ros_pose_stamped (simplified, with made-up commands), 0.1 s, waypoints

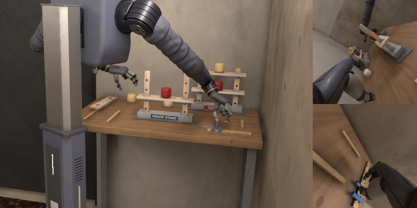R 574 -306 47, -43 -18 -88, 39 -92 0, 10, tips 15 29 124, 15 65 125, 7 43 74, -10 40 66, -21 39 59. L 539 260 133, 44 -23 -87, -31 87 -39, 80, tips 15 1 124, 24 -94 125, 7 -94 126, -10 -40 66, -21 -39 60. Base. Camera -998 -1102 585, 77 58 -26, 61 -79 3
right_pose: {position: {x: 0.5741, y: -0.3055, z: 0.0471}, orientation: {x: 0.951, y: 0.192, z: -0.236, w: 0.049}}
right_gripper: {position: 0.0099}
right_thumb: {thumb_x: 0.0153, thumb_y: 0.0291, thumb_z: 0.1239}
right_index: {index_x: 0.0150, index_y: 0.0646, index_z: 0.1252}
right_middle: {middle_x: 0.0067, middle_y: 0.0435, middle_z: 0.0740}
right_ring: {ring_x: -0.0098, ring_y: 0.0402, ring_z: 0.0658}
right_little: {little_x: -0.0215, little_y: 0.0388, little_z: 0.0590}
left_pose: {position: {x: 0.5388, y: 0.2605, z: 0.1334}, orientation: {x: -0.198, y: 0.946, z: -0.163, w: 0.198}}
left_gripper: {position: 0.0801}
left_thumb: {thumb_x: 0.0147, thumb_y: 0.0007, thumb_z: 0.1244}
left_index: {index_x: 0.0239, index_y: -0.0944, index_z: 0.1254}
left_middle: {middle_x: 0.0067, middle_y: -0.0944, middle_z: 0.1256}
left_ring: {ring_x: -0.0097, ring_y: -0.0398, ring_z: 0.0663}
left_little: {little_x: -0.0214, little_y: -0.0387, little_z: 0.0596}
base: {forward: 0.0000, left: 0.0000, turn_left: 0.000}

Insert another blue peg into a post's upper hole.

right_pose: {position: {x: 0.5691, y: -0.3076, z: 0.0229}, orientation: {x: 0.951, y: 0.192, z: -0.236, w: 0.049}}
right_gripper: {position: 0.0090}
right_thumb: {thumb_x: 0.0145, thumb_y: 0.0296, thumb_z: 0.1236}
right_index: {index_x: 0.0148, index_y: 0.0635, index_z: 0.1249}
right_middle: {middle_x: 0.0066, middle_y: 0.0436, middle_z: 0.0735}
right_ring: {ring_x: -0.0099, ring_y: 0.0401, ring_z: 0.0663}
right_little: {little_x: -0.0213, little_y: 0.0388, little_z: 0.0591}
left_pose: {position: {x: 0.5387, y: 0.2603, z: 0.1335}, orientation: {x: -0.200, y: 0.947, z: -0.155, w: 0.200}}
left_gripper: {position: 0.0800}
left_thumb: {thumb_x: 0.0148, thumb_y: 0.0006, thumb_z: 0.1244}
left_index: {index_x: 0.0239, index_y: -0.0945, index_z: 0.1254}
left_middle: {middle_x: 0.0066, middle_y: -0.0945, middle_z: 0.1256}
left_ring: {ring_x: -0.0098, ring_y: -0.0397, ring_z: 0.0663}
left_little: {little_x: -0.0212, little_y: -0.0386, little_z: 0.0597}
base: {forward: 0.0000, left: 0.0000, turn_left: -0.001}
